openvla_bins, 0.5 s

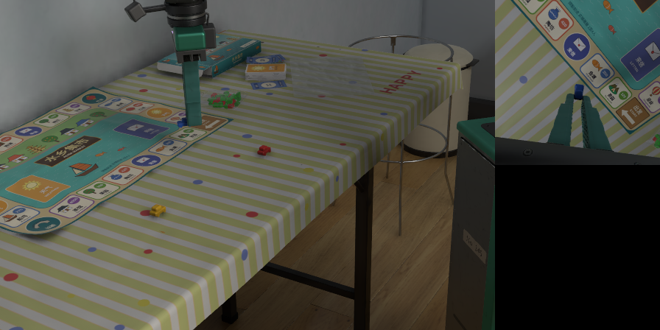R -93 -85 1424, 4 90 44, -15 -43 89, 14. Camera 611, -4 -90 -44

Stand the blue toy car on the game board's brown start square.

146 100 213 128 128 128 3
